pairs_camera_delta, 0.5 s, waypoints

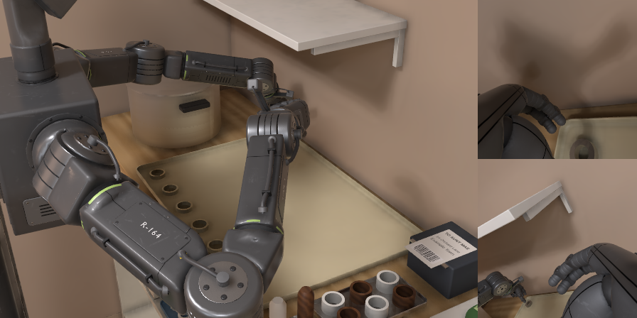R 64 -87 1164, -40 -10 91, 90 -23 37, 35, tips 13 15 104, 20 63 105, 6 63 105, -8 34 55, -18 33 50. L 109 -98 1767, 3 87 49, -40 46 -80, 41, tips 13 -12 105, 20 -66 106, 5 -66 105, -8 -34 55, -18 -33 50. Base. Camera 832, -3 -87 -49

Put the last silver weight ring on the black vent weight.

R: position x=-1 y=+0 z=+0 rotation rx=-0.1 ry=+0.1 rz=-0.5 grip=+1 thumb thumb_x=+0 thumb_y=+0 thumb_z=+0 index index_x=+0 index_y=+1 index_z=+0 middle middle_x=+0 middle_y=+1 middle_z=+1 ring ring_x=+0 ring_y=+0 ring_z=+0 little little_x=+0 little_y=+1 little_z=-1 | L: position x=+2 y=+0 z=+3 rotation rx=+0.3 ry=-0.3 rz=-0.5 grip=+1 thumb thumb_x=-1 thumb_y=+0 thumb_z=+0 index index_x=+0 index_y=+1 index_z=+0 middle middle_x=+0 middle_y=+0 middle_z=+0 ring ring_x=+0 ring_y=+0 ring_z=-1 little little_x=+0 little_y=+0 little_z=+0 | base forward=+0 left=+0 turn_left=+0.0
